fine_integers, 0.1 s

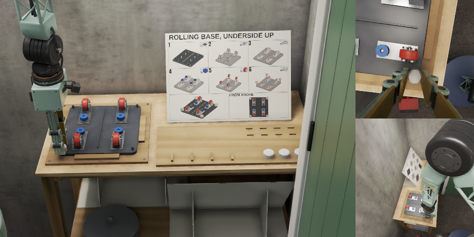R 497 -179 49, 0 0 -100, -100 1 0, 32. Base. Camera -916 -568 1145, 81 1 -58, 0 -100 -2
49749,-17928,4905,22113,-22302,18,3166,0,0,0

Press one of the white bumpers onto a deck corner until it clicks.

49752,-17928,4417,22118,-22307,56,2266,-5,-1,1
